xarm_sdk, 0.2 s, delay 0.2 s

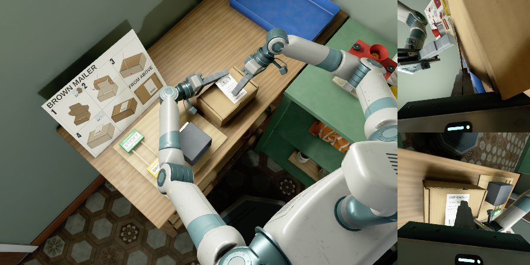R 576 -186 953, 3 55 -83, -18 82 54, 0. L 671 -205 950, -10 -99 -14, 25 11 -96, 0. Base. Camera 187 300 2069, 28 -22 -93, -60 -80 1
right.set_servo_cartesian([576.1, -185.9, 953.4, 147.0, 7.0, -172.4])
right.set_gripper_position(0)
left.set_servo_cartesian([670.7, -205.4, 950.5, -98.1, 13.5, 172.3])
left.set_gripper_position(1)
base.move(0.0, 0.0, 0.0)

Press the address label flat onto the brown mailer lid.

right.set_servo_cartesian([591.2, -188.4, 959.9, 147.0, 7.0, -172.4])
right.set_gripper_position(1)
left.set_servo_cartesian([670.5, -205.1, 950.5, -98.1, 13.5, 172.3])
left.set_gripper_position(0)
base.move(0.2, 0.0, 0.0)
